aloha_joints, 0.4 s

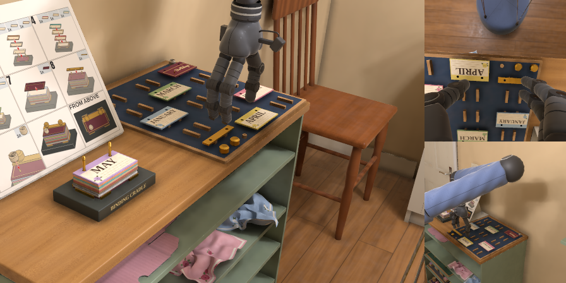R joints 120 40 -118 134 -68 10 102, 559 -170 872, 0 1 -100, 20 98 1, 105, tips 0 -65 176, 15 63 178, -15 63 178. Torso joints 561. Camera 264 880 1346, 27 -84 -46, -94 -34 7
[2.092, 0.689, -2.063, 2.333, -1.187, 0.180, 1.788, 0.69, 0.000, -0.065, 0.176, 0.015, 0.063, 0.178, -0.015, 0.063, 0.178, 0.561]

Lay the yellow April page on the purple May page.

[2.115, 0.810, -2.115, 2.394, -1.214, 0.151, 1.717, 0.69, 0.000, -0.065, 0.176, 0.015, 0.062, 0.178, -0.015, 0.062, 0.178, 0.561]
